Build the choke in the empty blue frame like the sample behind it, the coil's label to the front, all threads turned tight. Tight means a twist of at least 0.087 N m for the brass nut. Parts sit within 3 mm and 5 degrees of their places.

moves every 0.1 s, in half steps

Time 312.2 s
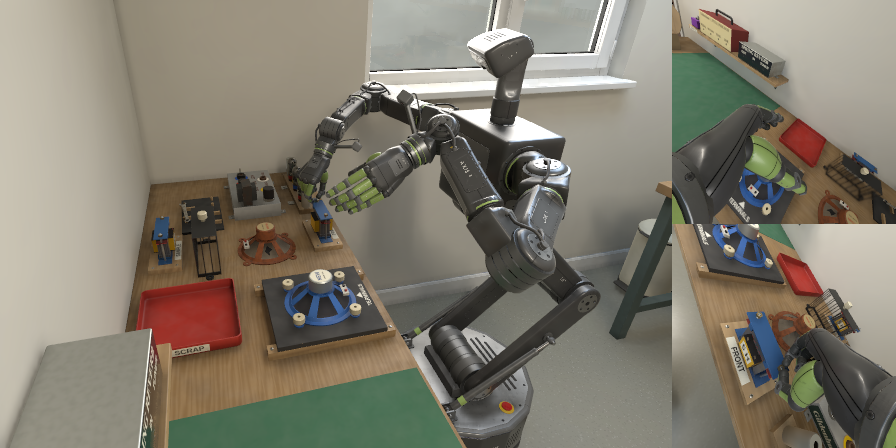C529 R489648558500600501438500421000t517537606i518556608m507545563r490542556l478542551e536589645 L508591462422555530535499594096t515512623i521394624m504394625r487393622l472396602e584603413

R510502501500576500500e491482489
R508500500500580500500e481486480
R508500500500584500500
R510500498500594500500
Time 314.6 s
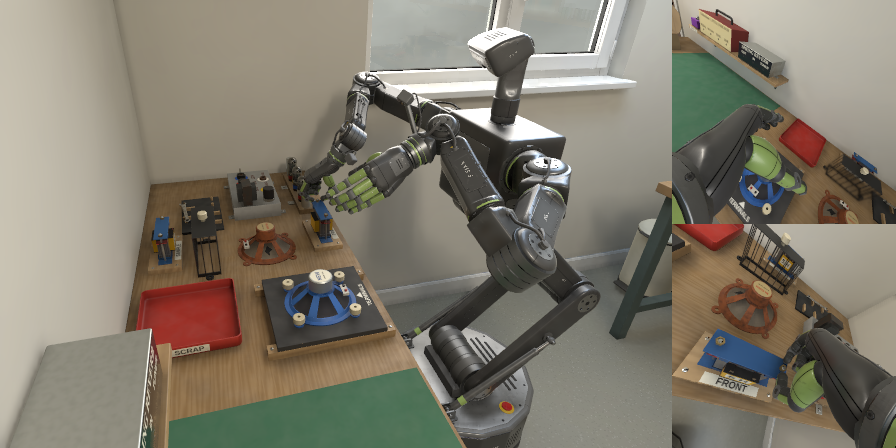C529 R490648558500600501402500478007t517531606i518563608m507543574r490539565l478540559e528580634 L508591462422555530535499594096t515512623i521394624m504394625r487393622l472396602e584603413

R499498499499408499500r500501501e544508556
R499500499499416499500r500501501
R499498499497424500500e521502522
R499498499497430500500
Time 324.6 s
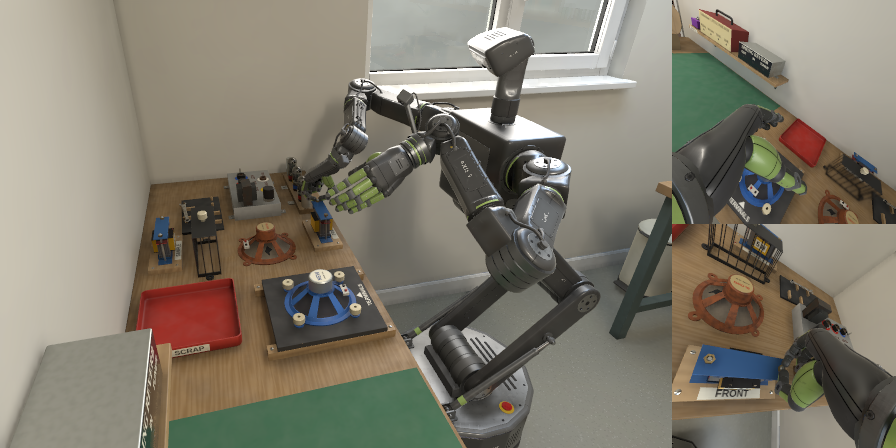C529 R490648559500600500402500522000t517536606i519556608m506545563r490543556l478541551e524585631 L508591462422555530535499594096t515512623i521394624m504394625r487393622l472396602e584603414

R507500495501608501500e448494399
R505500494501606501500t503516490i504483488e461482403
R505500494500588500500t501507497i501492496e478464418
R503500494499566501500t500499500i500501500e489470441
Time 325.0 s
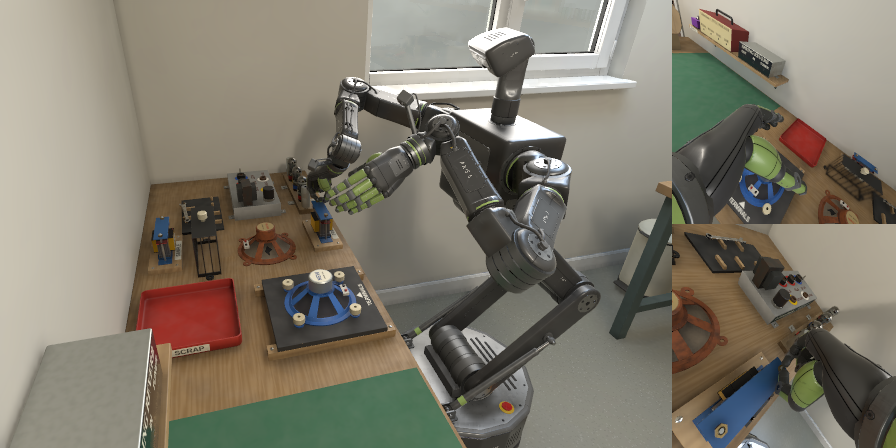C529 R491649558500600500435500576000t517536606i518556608m506545563r490543556l478541551e516580611 L508591462422555530535499594096t515512623i521394624m504394625r487393622l472396602e584603414

R501500496499540501500t500497500i500503500
Rt501494501i500505500
Rt501494501i500506499m500499504r500498504l500500502
Rt500498500i499505499m500498507l500499503
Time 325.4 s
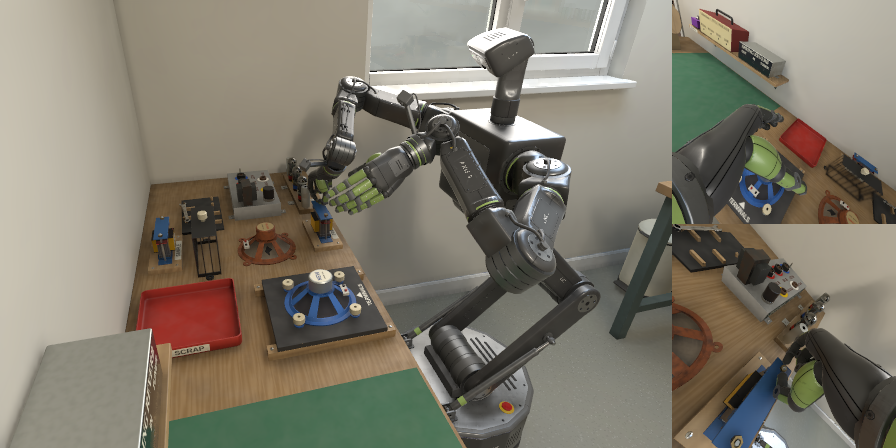C529 R491649557500600500449500586006t517531606i518561608m506544564r490543556l478541551e516579607 L508591461422555530535499594096t515512623i521394624m504394625r487393622l472396602e584603413

Ri499502500m500498507r500498507l501498506
R501498501500482500500t500501500m500500506r500500504
R500498503500458500500i500499500m500501504r500500504l500500503
R500498503500432500500m500500502l500500502
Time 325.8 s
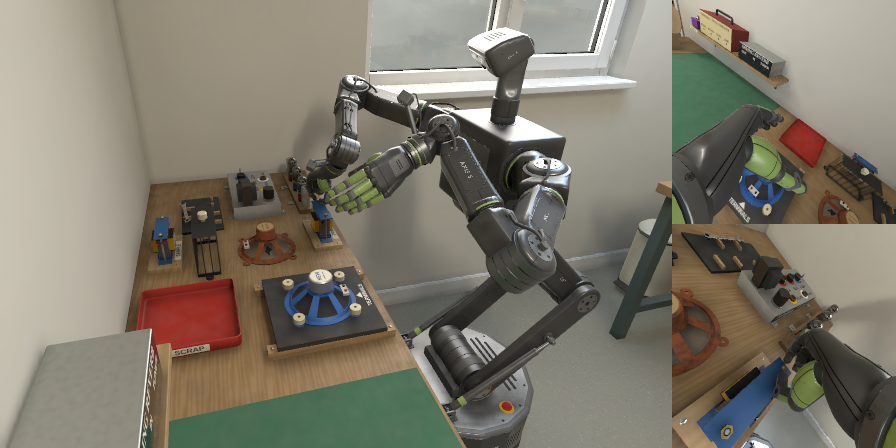C529 R491649557500600500432500573007t517532606i518563608m506543572r490541563l479540557e516578610 L508591461422555530535499594096t515512623i521394624m504394625r487393622l472396602e584603413

R499498504500410500500m500501502r500500502l500500502e527490571
R499498504500396500500
R500498503499394499500r500499501
R499498501499394499500m500500501r500499501l500500501e553518597
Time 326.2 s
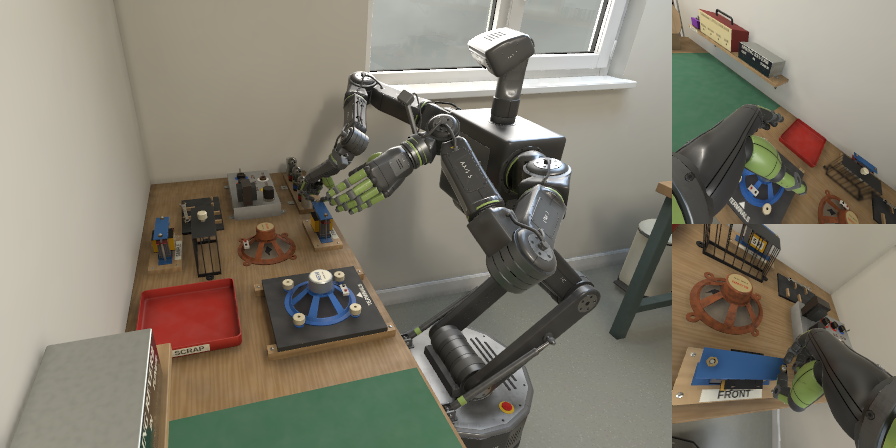C529 R490649558501600501400501505007t517532606i518563608m506544574r490541565l479539559e524579627 L508591462422555530535499594096t515512623i521394624m504394625r487393622l472396602e584603413

R499498501497394500500
R499498499497404500500e548514566
R499498499499416501500e536502541
R499498499500424500500
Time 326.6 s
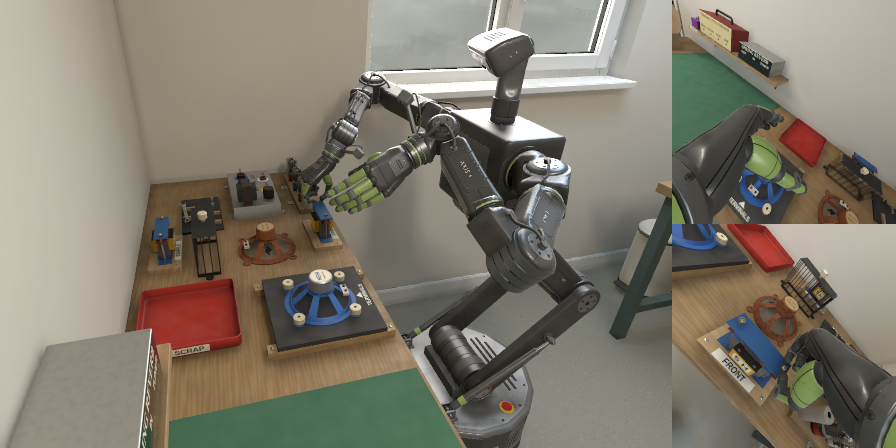C529 R490649558500600501416500446006t517532606i518563608m506543574r490540566l478539560e534581642 L508591462422555530535499594096t515512623i521394624m504394625r487393622l472396602e584603413

R499498499499430499500
R499498499497434500500
R500498500499434501500e499528507
R500498500499430501500e490548502
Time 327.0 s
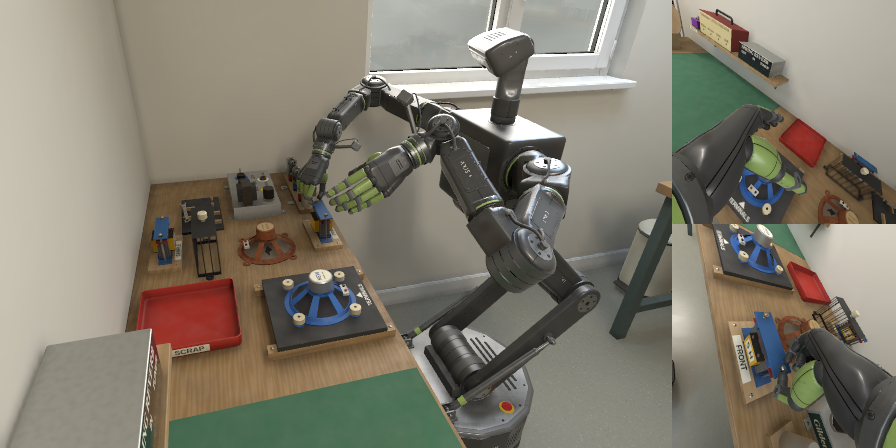C529 R489649558500600500459500409006t517532606i518563608m506543574r490540566l478539560e535584644 L508591462422555530535499594096t515512623i521394624m504394625r487393622l472396602e584603414

R501498499500426500500e481554491
R503500497500422500500e473552479
R504500496500412500500
R504498496500400500500
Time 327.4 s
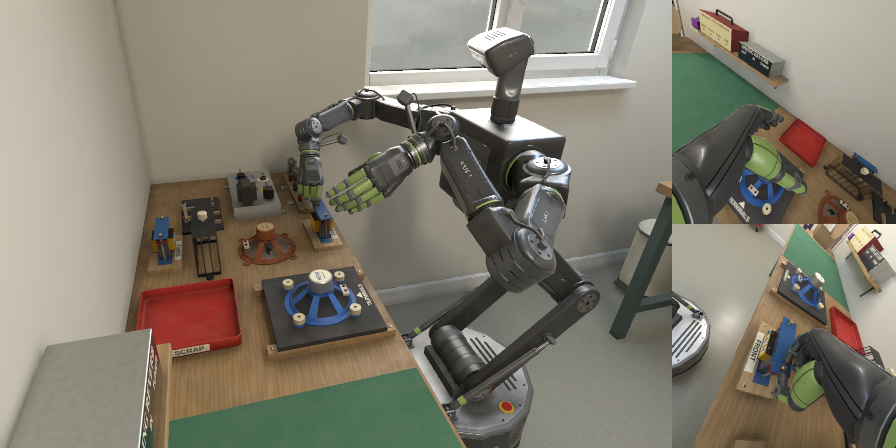C529 R489649557500600500510500401006t517532606i518563608m506543574r490540566l478539560e529594639 L508591462422555530535499594096t515512623i521394624m504394625r487393622l472396602e584603413

R504498496500394500500
R504498496499392501500t500504500i500495500
R504498496499392501500e452502410
R504498498501394501500t500504500i500495500
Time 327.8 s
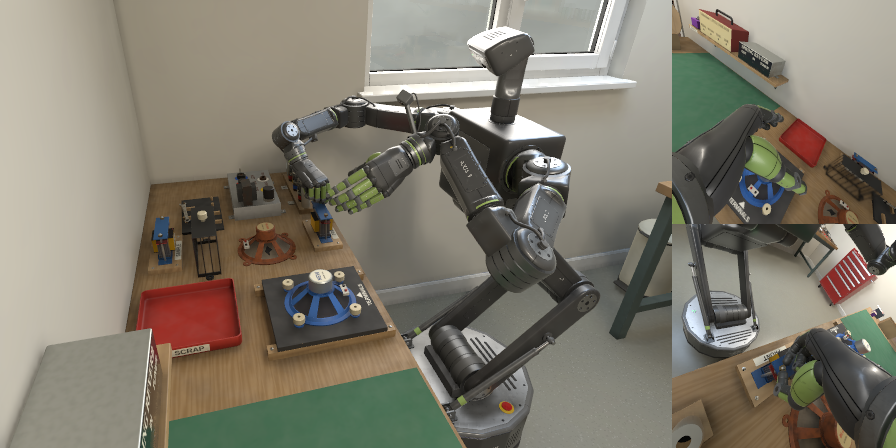C529 R490649556500600499585500447001t517535607i518559608m506543574r490540566l478539560e519597622 L508591462422555530535499594096t515512623i521394624m504394625r487393622l472396602e584603413

R506498500501394501500t500501500i500495500e467494411
R506500500501396501500t500497500i500495500
R504498501503414503500t501501498i501497498e481484434
R503498503503440503500t501509495i502491494m500500497r500500498l501500498
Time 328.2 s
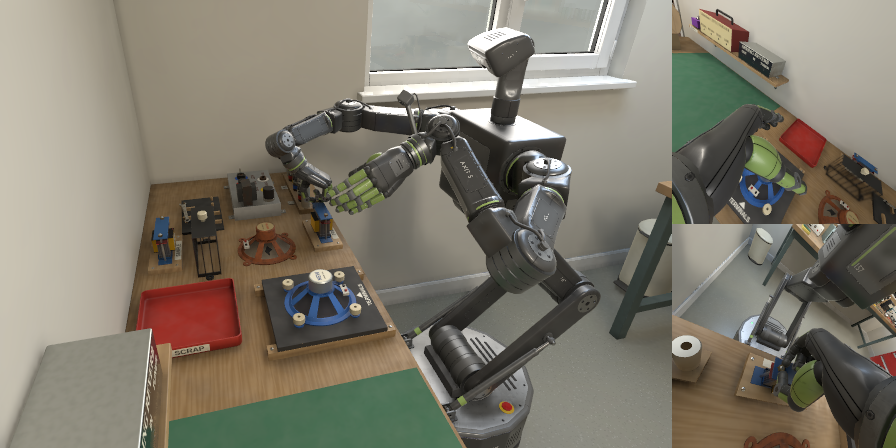C529 R491649556500600500599500512000t518535606i519556608m506543574r490540566l478539560e513596606 L508591461422555530535499594096t515512623i521394624m504394625r487393622l472396602e584603413

R499500504501484501500t502517490i503485489r500500497
R499500504501530501500t503517490i504483488m500500497l501500497
R496500504501570501500t503519489i504481487m500500497r500500497e511500542 Le499500501
R496502504500594500500m500500497r500500497l500500498
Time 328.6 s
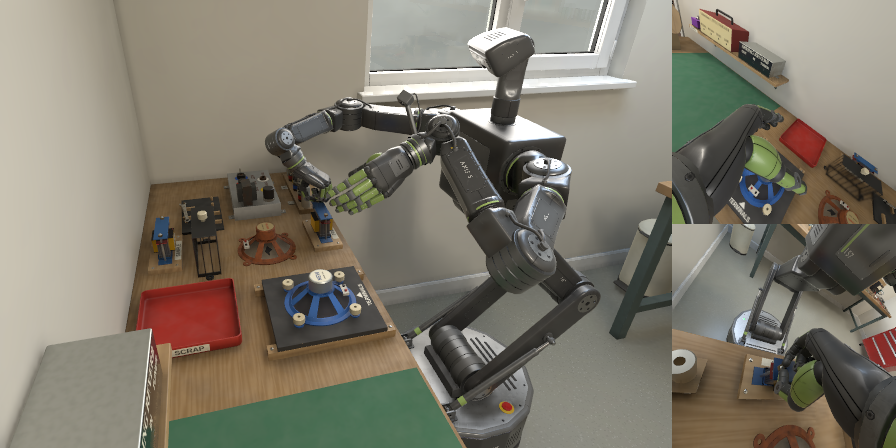C529 R490649555500600500600500493000t518536605i519556608m506544571r490540563l479539557e514595608 L508591461422555530535499594096t515512623i521394624m504394625r487393622l472396602e584603413

R497502506500606500500m500500497r500500497l500500498e530504584
R499502507500610500500m500500497r500500497l500500498
R499502507500610500500e544496591
R500502508500610500500m500500497r500501497l500501498
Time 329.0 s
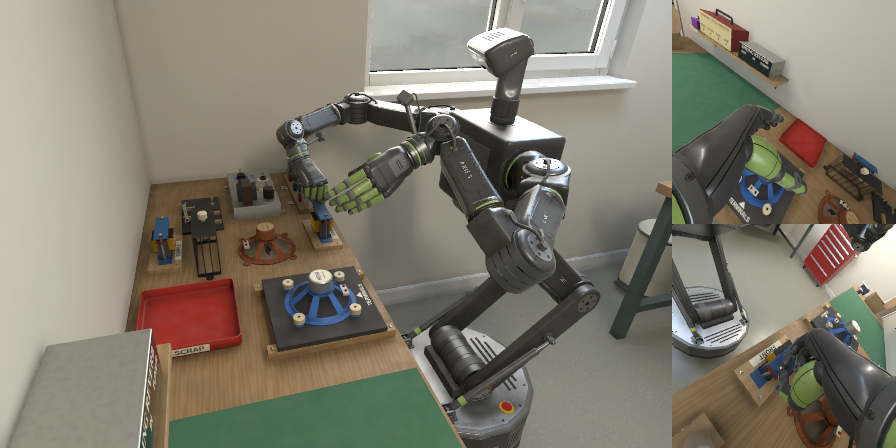C529 R489649556499600500565501424000t517536606i519556608m507544567r490540559l479540554e521595626 L508591462422555530535499594096t515512623i521394624m504394625r487393622l472396602e584603413

R503502508500608500500
R503502508500608500500m500500497l500501498e554484571
R505502507499598499500
R506502505497586500500m500501498r499501499l500501498
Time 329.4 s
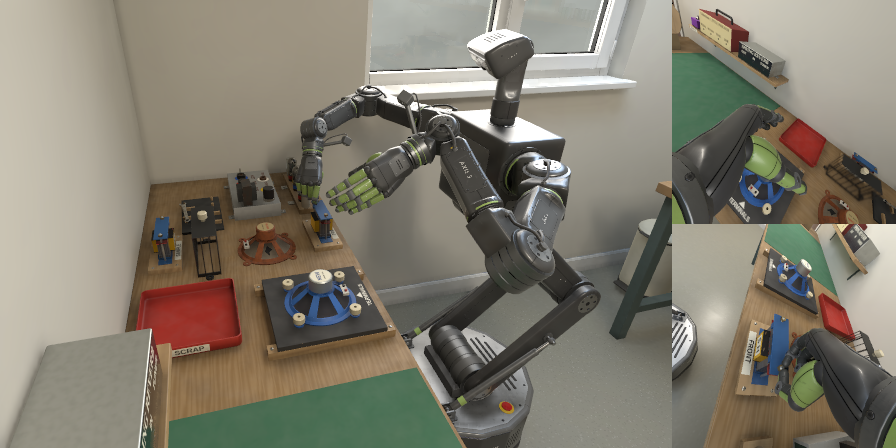C529 R488649557500600501494501400000t517536606i519556608m507544564r490541557l478541552e531592641 L508591462422555530535499594096t515512623i521394624m504394625r487393622l472396602e584603414

R507500504500578500500
R509502502500574500500
R509502502500572500500r500502499
R510502501499572499500e498486496
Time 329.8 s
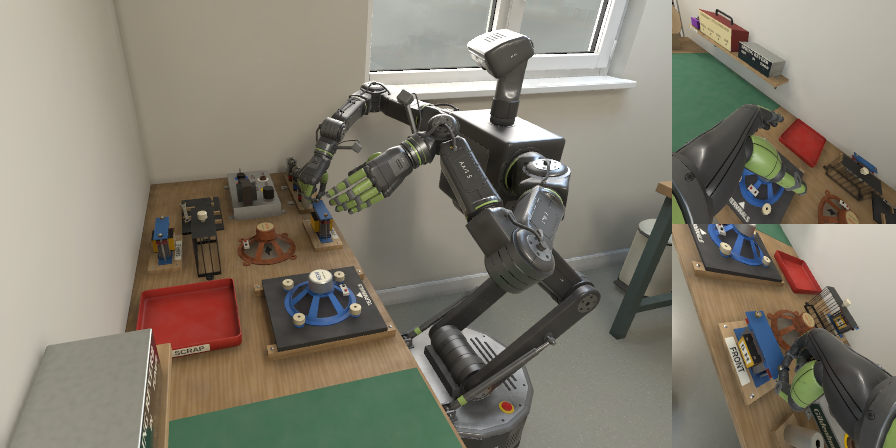C529 R489649558499600501442500419000t517537606i518556608m507545563r490542556l478542551e536590645 L508591462422555530535499594096t515512623i521394624m504394625r487393622l472396602e583603414

R510502501499576499500e489486488
R508500500500578500500e479488478
R510502498500586500500
R510502498500596500500
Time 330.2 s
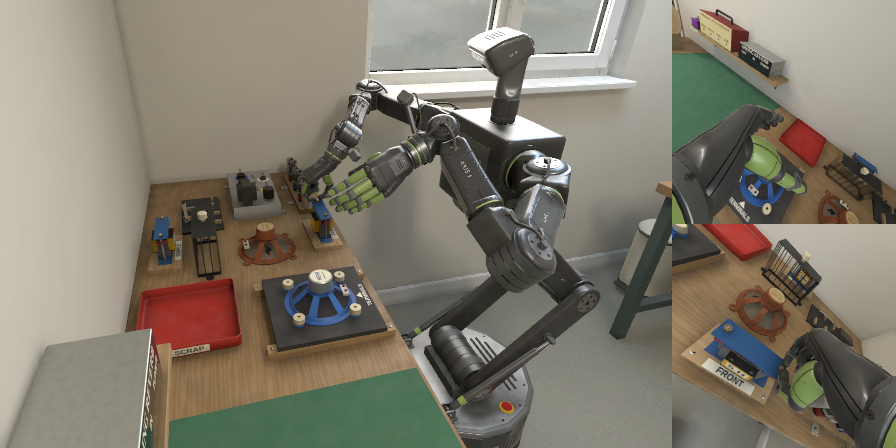C529 R489648559500600501406500466000t517537606i518556608m507545563r490543556l478542551e531587641 L508591462422555530535499594096t515512623i521394624m504394625r487393622l472396602e584603413

R508500497500604500500e442484418
R507500495500608500500e442480407
R507500495500608503500e446492399
R505500494501608501500e454494399
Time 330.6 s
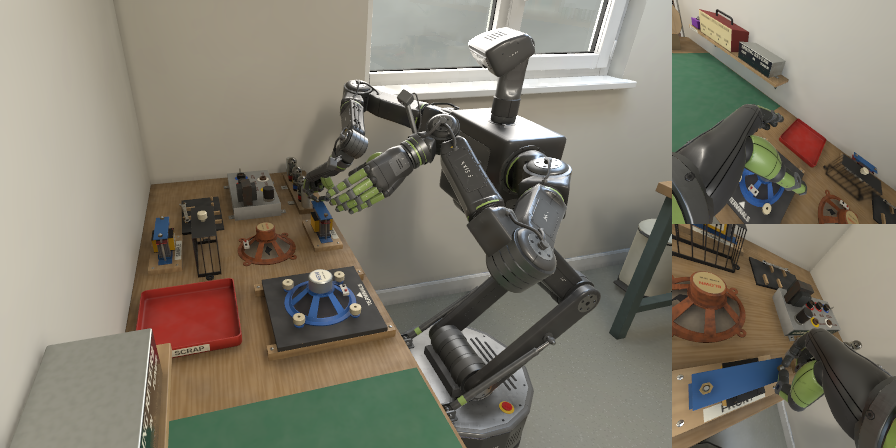C529 R491649559500600500414500551000t517537606i518556608m507545563r490543556l478542551e520584623 L508591462422555530535499594096t515512623i521394624m504394625r487393622l472396602e584603414

R504500493500598500500t502511494i503488493e469476407
R503500494501576501500t500501499i500499499e484462426
R503500494500550503500t500498500i500502500e493466451
R501500496499524501500t501495502i500504500
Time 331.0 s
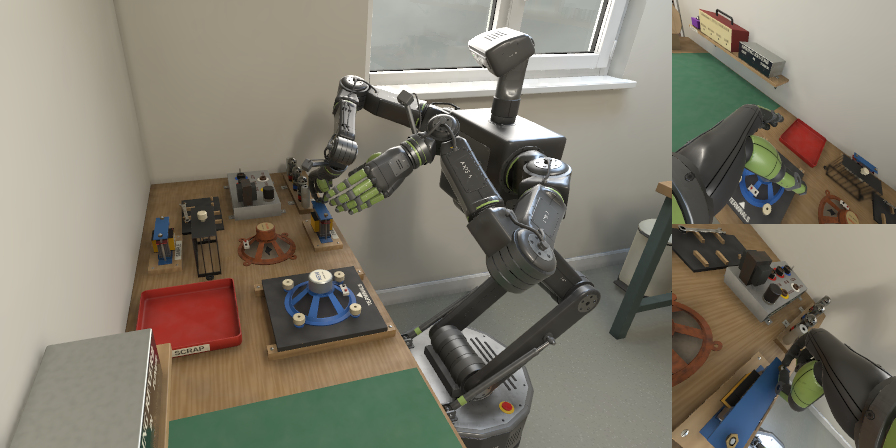C529 R491649558500600501448499585000t517536606i518558609m507545563r490543556l478542551e516578607 L508591462422555530535499594096t515512623i521394624m504394625r487393622l472396602e584603414

Rt501493502i499506500m500499502r500499502l500499501
Rt500496500i499506499m500499506r500498504l500499503
Rt500499499i499504499m500498507r500497505l501498506
R501498501500490500500i500501499m500499507r500499506
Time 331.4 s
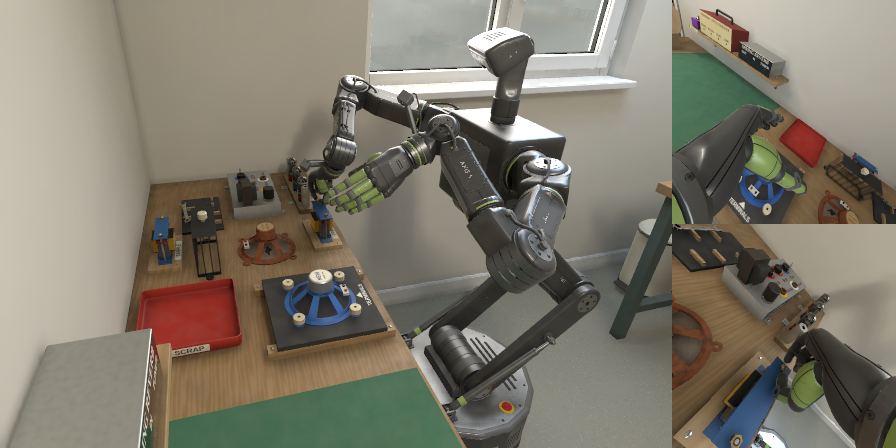C529 R491649557500600500448500585007t517531606i518564608m507543569r490541560l478540555e516578606 L508591462422555530535499594096t515512623i521394624m504394625r487393622l472396602e584603413

R500498503500470500500i500499500m500500506l500500502
R499498504500444500500r500501503l500500502
R499498504500416500500r500500502e523492564
R499498504497398500500r500500502
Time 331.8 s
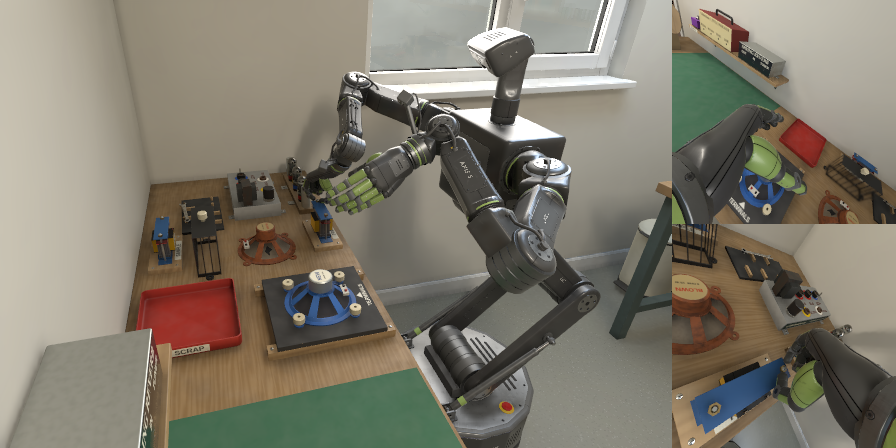C529 R490649558500600501419500559007t517531606i518563608m507543574r490541564l478539557e518577615 L508591461422555530535499594096t515512623i521394624m504394625r487393622l472396602e584603413

R500498503497394500500l500500502e544506597
R499498501500394500500r500499501
R497498500500392500500r500499501e555518594
R497498500497398500500l501500501
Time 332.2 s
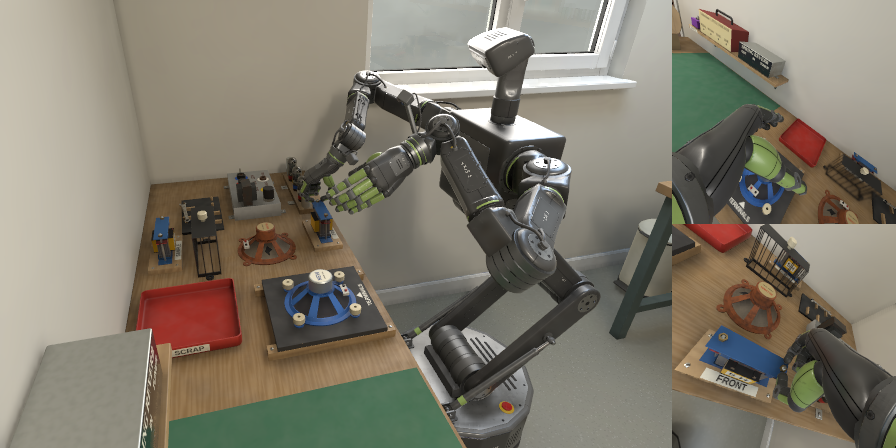C529 R490649558500600501404500473007t517531606i518563608m507543574r490540566l478539559e529579635 L508591462422555530535499594096t515512623i521394624m504394625r487393622l472396602e584603413

R500498500497410500500
R500500500499420499500
R499500499500426500500e516500518
R499498499499432501500
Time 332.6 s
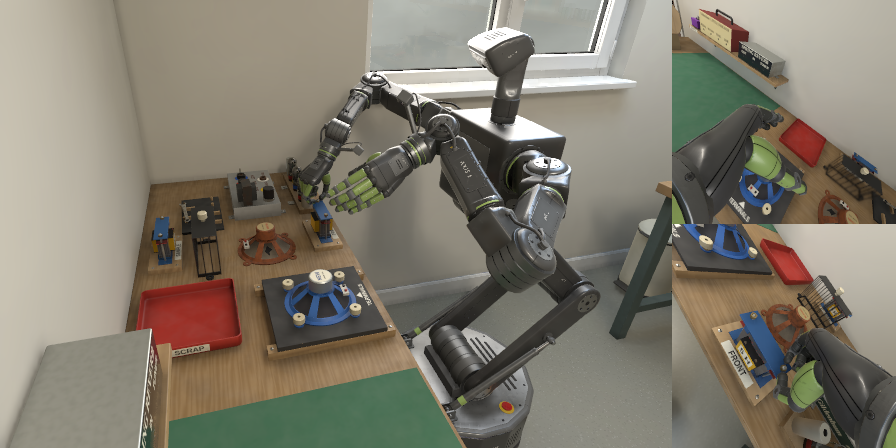C529 R489649558500600501435501424007t517531606i518563607m507543574r490540566l479539560e535582643 L508591462422555530535499594096t515512623i521394624m504394625r487393622l472396602e584603413

R499498499499436501500e500522506
R500500500500434500500e490542499
R501498499500428500500e484546494
R503498497500422500500e477550484
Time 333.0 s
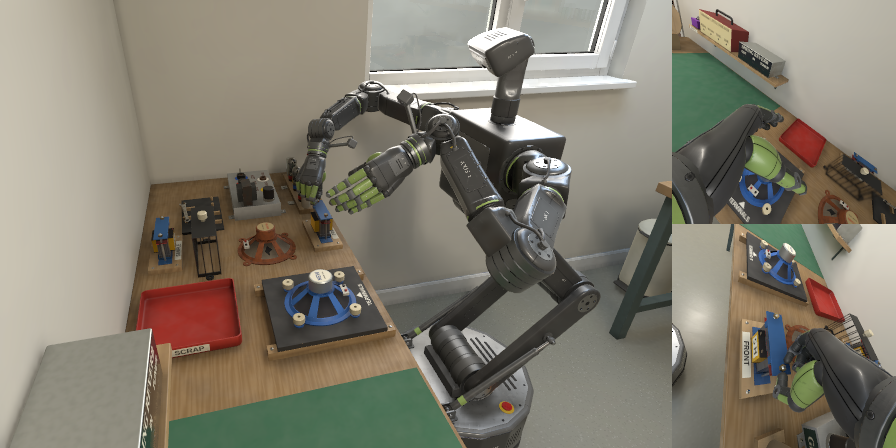C529 R489649558500600501481501402007t517531606i518563608m507543574r490540566l479539560e534589643 L508591462422555530535499594096t515512623i521394624m504394625r487393622l472396602e584603413

R503500497500414500500
R503500497500404500500
R504500496500396500500
R505500494500392500500
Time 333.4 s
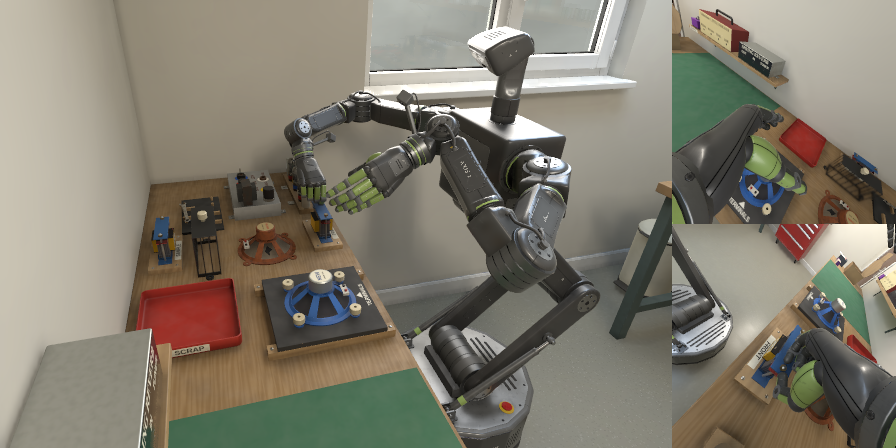C529 R489649557500600500551500414007t517531606i518563607m507543574r490540566l479539560e525595633 L508591462422555530535499594096t515512623i521394624m504394625r487393622l472396602e584603413

R504500496500392500500t500505500i500495500
R504498498500392500500e459498409
R506498500500392500500
R506498500501392501500t500497500i500496500
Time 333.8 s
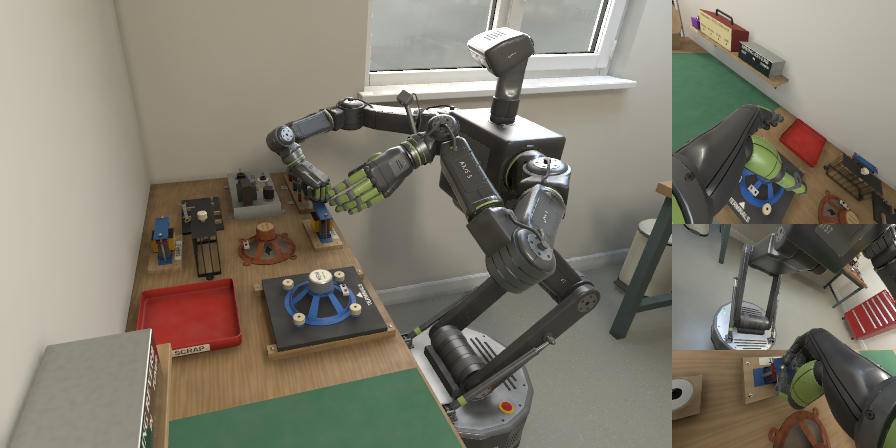C529 R490649556500600499598499478000t517535606i518558608m507543574r490540566l479539560e515596614 L508591462422555530535499594096t515512623i521394624m504394625r487393622l472396602e584603413

R506498500501404501500i500496500e481482429
R504498501501426501500t501501499i501497499
Rt502511495i502492495m500500498r500501498l500500498
R500500503501512501500t502518490i503485489m500500497r500500497l500500497
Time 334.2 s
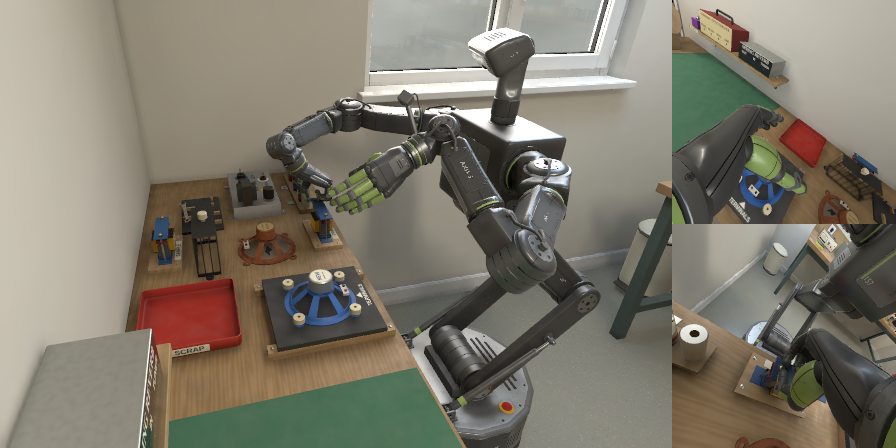C529 R491649555500600500598500519000t518536605i519556607m507543573r490540565l479539559e513594604 L508591461422555530535499594096t515512623i521394624m504394625r487393622l472396602e584603413

R496500504501556501500t502517489i503484488m500500497r500500497
R497500506500588500500t502518489i503482487m500500497r500500497l501500497e514500556
R497500506500604500500m500500497r500500497
R499500507501608501500t503518489m500500497r500500497l501501498
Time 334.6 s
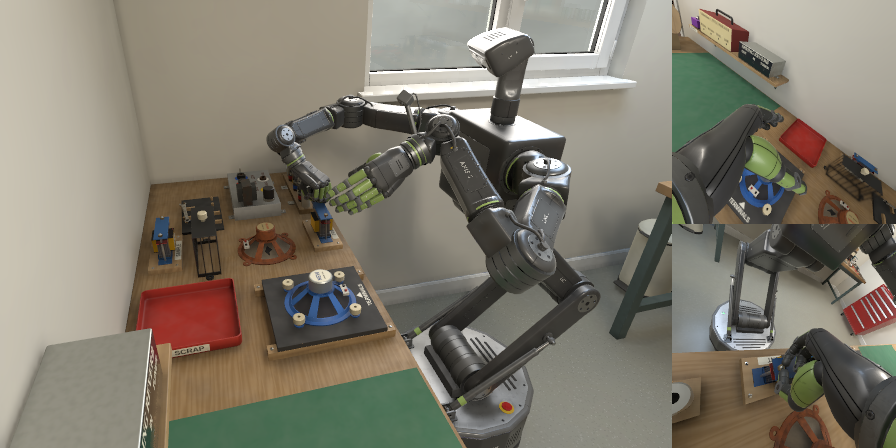C529 R490649556500600500594500465000t517536605i519556608m507543569r490540562l479540556e515595614 L508591461422555530535499594096t515512623i521394624m504394625r487393622l472396602e584603413

R499502507500608500500m500500497r500500497l500500498e540502590
R500502508500610500500
R502500507500612500500i504481487m500500497r500501497l500500498
R503500508500610500500e556490581
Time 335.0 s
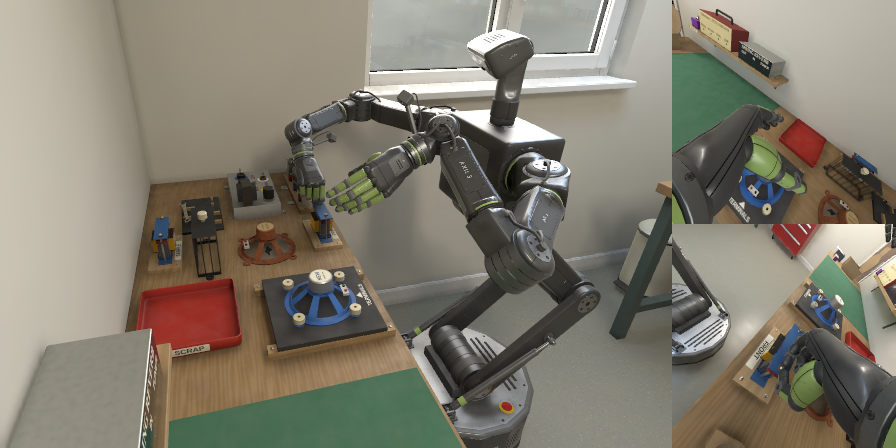C529 R489649557500600501530501405000t517537605i519556608m507543565r491541558l479540553e525594633 L508591462422555530535499594096t515512623i521394624m504394625r487393622l472396602e584603414

R505500507499602501500e553480567
R506500505499590501500m500501498r499501499l500501499e542460543
R507500504497582500500e531458525
R507500504499576499500
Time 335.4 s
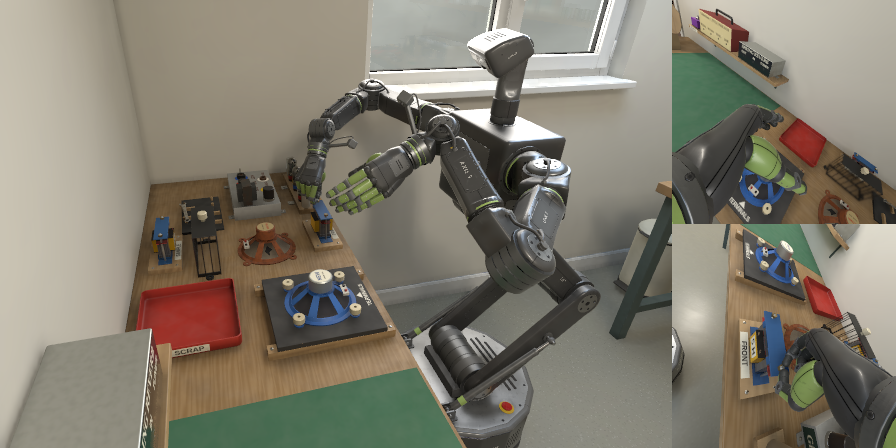C529 R489649557499600501472501404000t517537606i519556608m507544563r490541557l479541552e534587643 L508591462422555530535499594096t515512623i521394624m504394625r487393622l472396602e584603413

R509500502499570499500m500501499r500501499l500501499
R509500502500568500500
R510500501500570500500
R510500501500574500500
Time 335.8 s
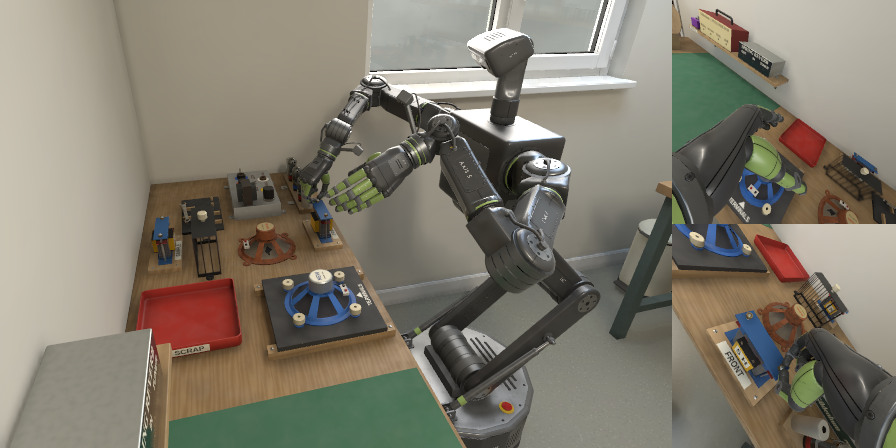C529 R489649558500600501423500436000t517537606i518556608m507545562r490542556l478542551e535584644 L508591462422555530535499594096t515512623i521394624m504394625r487393622l472396602e584603414

R508500500500578500500
R510500498500586500500e462484455
R508500497499598501500e450478433
R508500497499606501500e443478414
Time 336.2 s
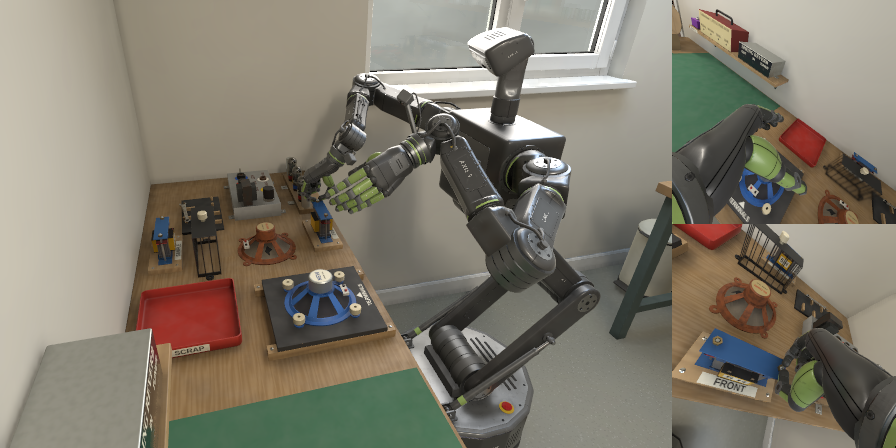C529 R490649559500600501401500489000t517537606i519556608m507545562r490542556l478542551e528581635 L508591462422555530535499594096t515512623i521394624m504394625r487393622l472396602e584603414

R507500495500608500500e444484401
R505500494500608500500e450492398
R505500494501608501500t503517490i504483488r500501500e457504402
R504500493501594501500t502508496i502492495e469504421
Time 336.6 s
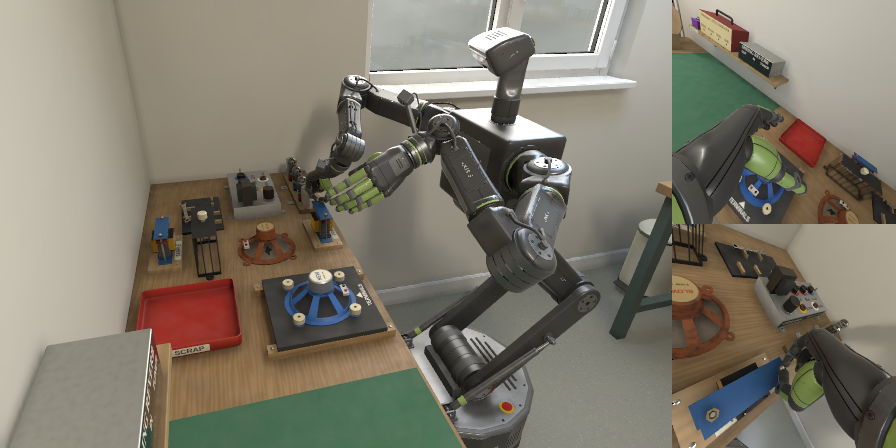C529 R491649558500600501429499570000t517537606i518556608m507545562r490543556l478542551e518579615 L508591462422555530535499594096t515512623i521394624m504394625r487393622l472396602e584603414

R503500494499570501500t500499500i500501500r500499500e484490440
R501500496499542501500t501497500i500502500r500499500
Rt501494501i499504500
Rt500496500i499504500
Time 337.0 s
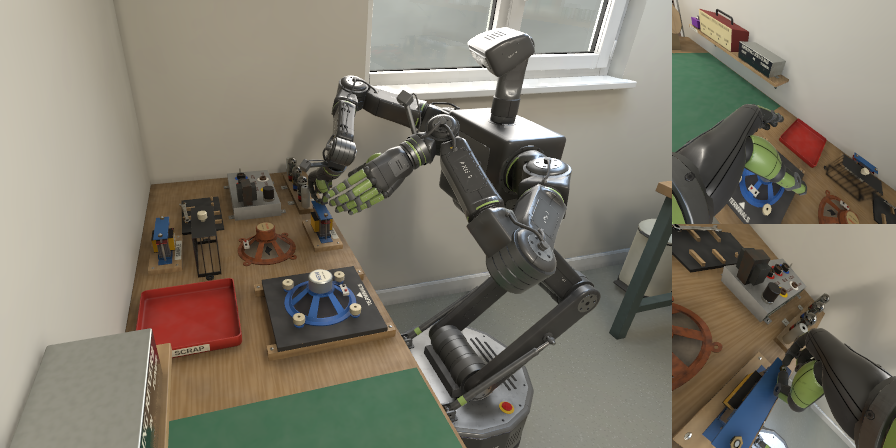C529 R491649557500600500449500586004t517533606i518559608m507545562r490542556l478542551e516578607 L508591461422555530535499594096t515512623i521394624m504394625r487393622l472396602e584603413

Ri499504500
hold
R501496501500484500500e505490507
R501492501500462500500i500501500
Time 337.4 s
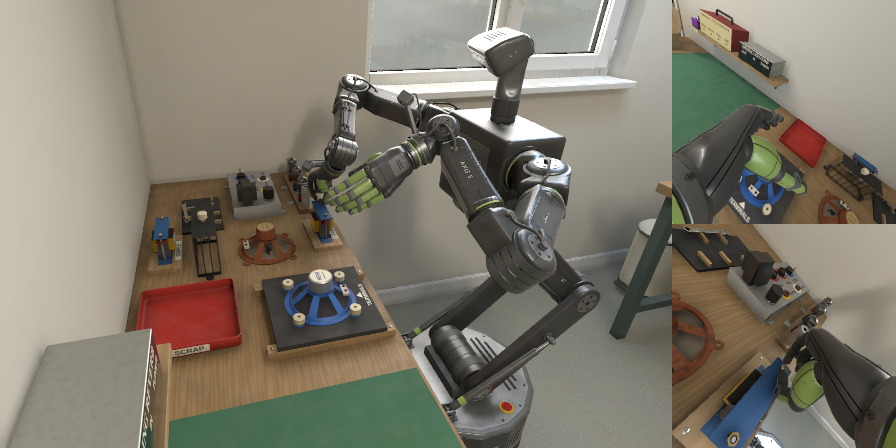C529 R491649557500600500442499581007t517532606i518562608m507545562r490542556l478542551e516577607 L508591461422555530535499594096t515512623i521394624m504394625r487393622l472396602e584603413

R501488501499434499500i500501500m500499502r500500502l500499501
R500486503499408499500m500499507r500500504l500498504e529488575
R500488500500396500500t501499501m500498507r500499503l501497504e537494585
R503492494499392501500m500499507r500499506l501499505e543508590
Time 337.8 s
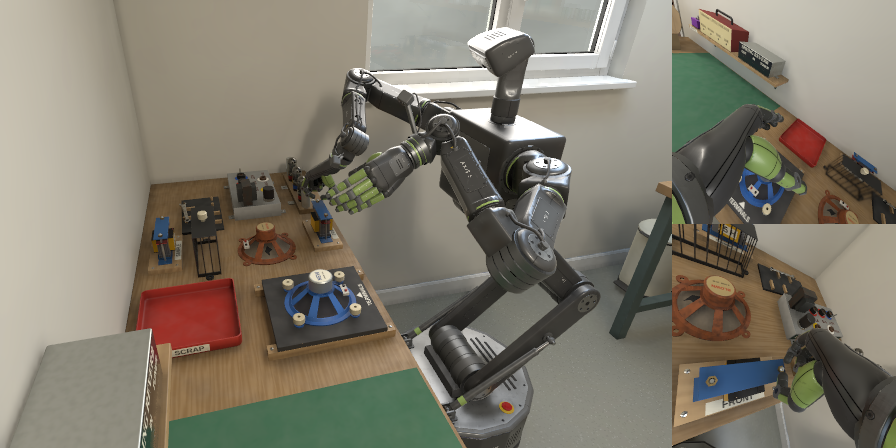C529 R491646557500600501403500525007t517532606i518563608m507543569r490541560l478539555e522575621 L508591462422555530535499594096t515512623i521394624m504394625r487393622l472396602e584603413

R504496487497394500500m500500505e545518587
R505496483499394499500m499501504r500499504l500500503e545520579
R505498480500400500500r500500502e535518556
R505498480499410501500r500500502l500500502e526504534
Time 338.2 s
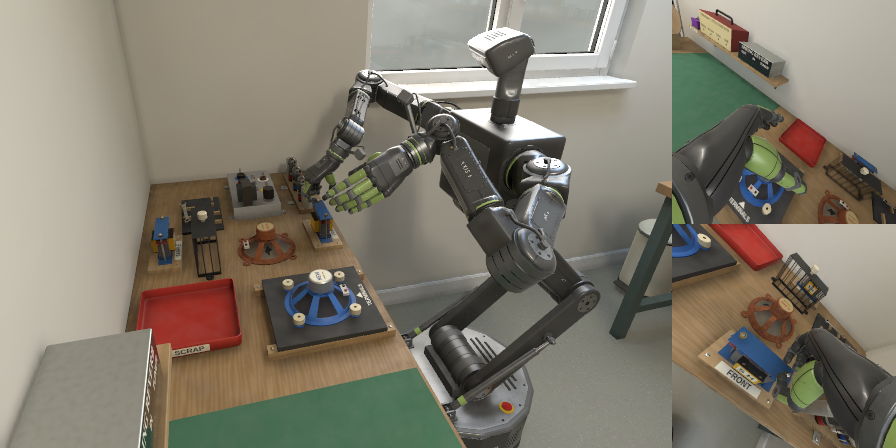C529 R492646554500600501409500458007t518531607i518563608m506544573r490540564l478539558e530579637 L508591462422555530535499594096t515512623i521394624m504394625r487393622l472396602e584603413

R505498480499416499500m500500501e515496516
R505498480499422499500e506498505
R505496480497430500500i500499500e496508496
R505496480497430500500e487532496
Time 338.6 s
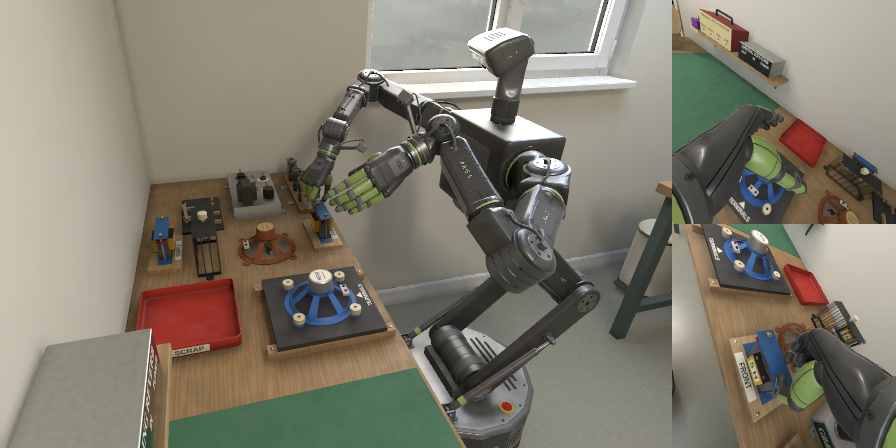C529 R492646549500600500453500412008t518531607i518563608m506543574r490540566l478539559e532579639 L508591462422555530535499594096t515512623i521394624m504394625r487393622l472396602e584603414

R505498477499426501500e478552491
R507500477500422500500
R509498476500416500500
R510496471500404500500
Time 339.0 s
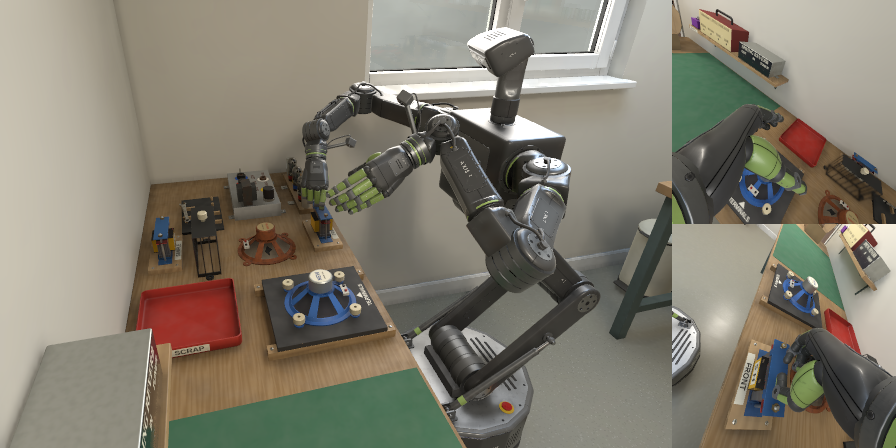C529 R493646544500600501511501401007t518531607i518563608m506543574r490540566l478539559e526588633 L508591462422555530535499594096t515512623i521394624m504394625r487393622l472396602e584603413

R511498467500394500500
R511498467500390500500e448518399
R511498470500392500500e457510393
R513498474499392501500e465506390
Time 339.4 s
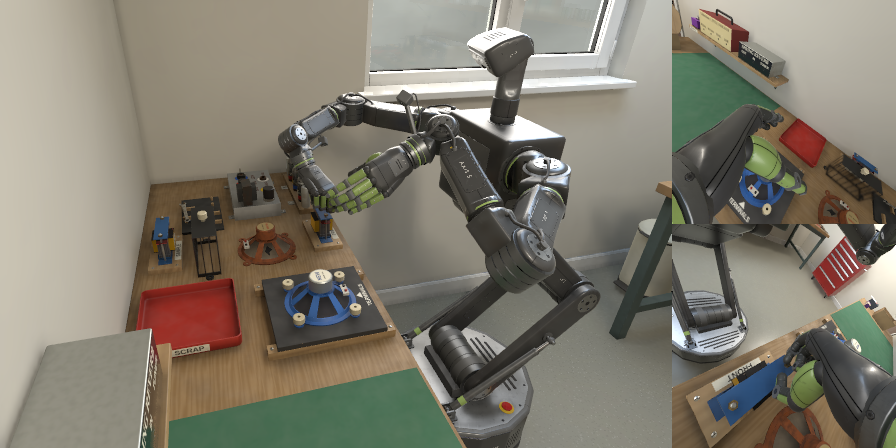C529 R495646537500600501573501432007t518531607i518563608m506543574r490540566l478539559e515592613 L508591462422555530535499594096t515512623i521394624m504394625r487393622l472396602e584603414

R512498478500392500500e475504388
R509498484500392500500e482498386
R506498487500400500500
R505498491501422501500
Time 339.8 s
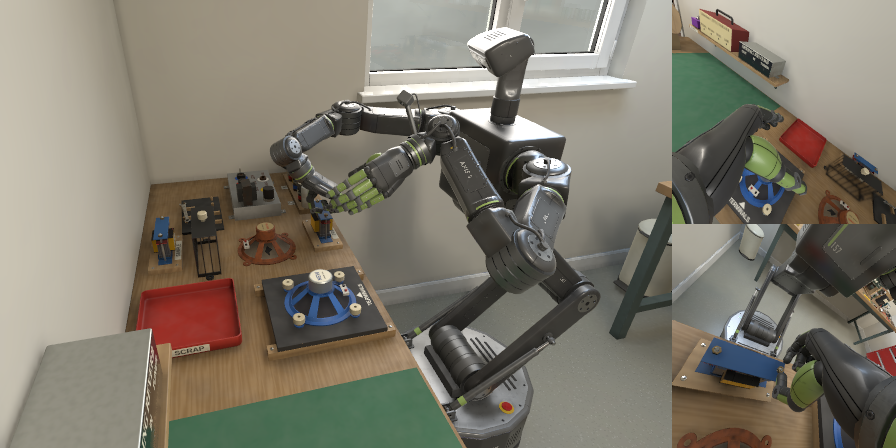C529 R497646533500600500599500512007t518531607i518563608m506543574r490540566l478539559e511593590 L508591461422555530535499594096t515512623i521394624m504394625r487393622l472396602e584603413

R506498497501448501500e501486452
R503498503501474501500
hold
R500500503500500500500
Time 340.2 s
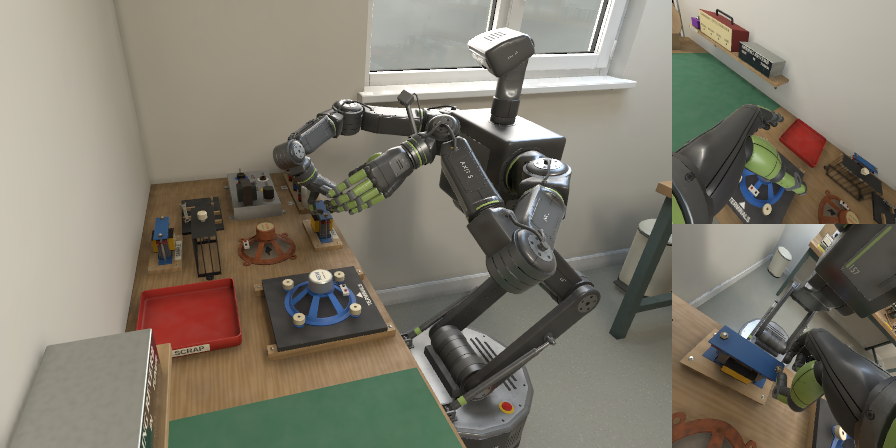C529 R498646532500600500596500529007t518531607i518563608m506543574r490540566l478539559e512591585 L508591461422555530535499594096t515512623i521394624m504394625r487393622l472396602e584603413

hold
hold
R501502501
R500506503
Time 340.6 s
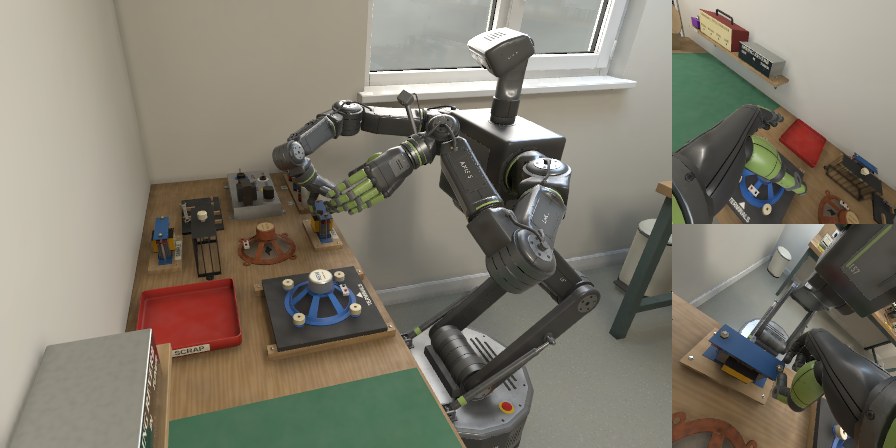C529 R498647532500600500596500529007t518531607i518563608m506543574r490540566l478539559e511591584 L508591461422555530535499594096t515512623i521394624m504394625r487393622l472396602e584603413

R500508503
R502508504
hold
R501500501
